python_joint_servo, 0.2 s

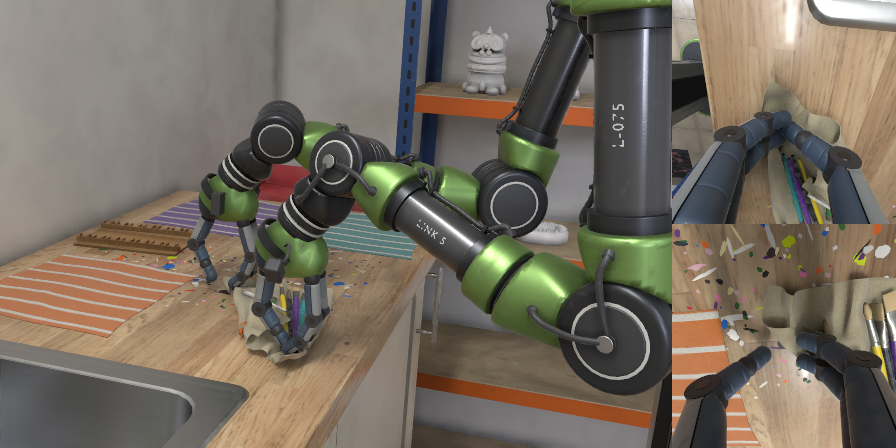R joints -21 9 101 -13 -71 -159, 563 -58 937, 3 4 -100, -100 -1 -3, 24, tips 0 -21 145, 12 20 147, -12 19 146. L joints -23 -16 128 -15 -76 -157, 391 118 935, -2 0 -100, 100 1 -2, 0, tips 0 6 146, 12 -1 146, -12 -4 147. Torso joints 697. Base. Camera 86 950 1330, 28 -92 -27, -95 -30 5
right.servo_j([-0.363, 0.166, 1.761, -0.219, -1.232, -2.777])
right.gripper.move(0.024)
right.move_thumb(0.000, -0.021, 0.145)
right.move_index(0.012, 0.020, 0.147)
right.move_middle(-0.012, 0.019, 0.146)
left.servo_j([-0.404, -0.282, 2.233, -0.261, -1.321, -2.748])
left.gripper.move(0.000)
left.move_thumb(0.000, 0.006, 0.146)
left.move_index(0.012, -0.001, 0.146)
left.move_middle(-0.012, -0.004, 0.147)
torso.move(0.697)
base.move(0.000, 0.000, 0.000)

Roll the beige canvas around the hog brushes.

right.servo_j([-0.367, 0.174, 1.782, -0.226, -1.262, -2.784])
right.gripper.move(0.028)
right.move_thumb(0.000, -0.023, 0.145)
right.move_index(0.012, 0.022, 0.147)
right.move_middle(-0.012, 0.022, 0.146)
left.move_thumb(0.000, -0.014, 0.135)
left.move_index(0.012, 0.013, 0.138)
left.move_middle(-0.012, 0.012, 0.139)
